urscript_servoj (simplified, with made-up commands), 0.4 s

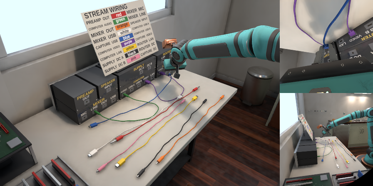R joints 16 9 105 -18 33 31, 805 -252 93, 48 -31 -82, 56 83 1, 17. Camera 201 656 677, 56 -62 -56, -74 -67 0
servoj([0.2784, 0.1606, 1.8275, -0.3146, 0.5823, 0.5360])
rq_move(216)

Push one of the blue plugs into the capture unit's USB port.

servoj([0.4206, 0.1972, 1.8229, 0.1750, 0.4250, -0.2218])
rq_move(255)
